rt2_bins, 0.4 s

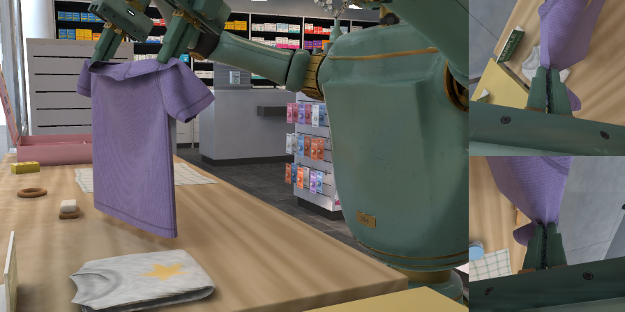R 651 -193 309, 47 0 -88, 83 32 45, 4. L 578 24 307, 46 0 -89, -83 -35 -43, 4. Base. Camera 781 738 267, -40 -90 -15, -91 40 1

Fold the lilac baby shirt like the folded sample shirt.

0 128 126 129 148 122 93 255 161 134 128 148 121 93 241 128 128 128
